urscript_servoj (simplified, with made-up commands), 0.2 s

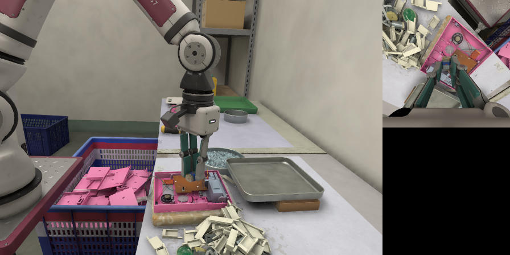R joints -38 24 -43 120 22 44 -58, 759 12 849, 1 -2 -100, -64 77 -2, 18. Torso joints 274. Camera 720 -467 1110, 5 94 -32, 100 -4 4
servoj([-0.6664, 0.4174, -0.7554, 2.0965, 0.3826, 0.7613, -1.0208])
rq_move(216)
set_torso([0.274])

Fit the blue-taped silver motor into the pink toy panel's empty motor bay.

servoj([-0.5292, 0.4018, -0.6391, 2.0900, 0.3475, 0.7291, -1.4515])
rq_move(236)
set_torso([0.273])
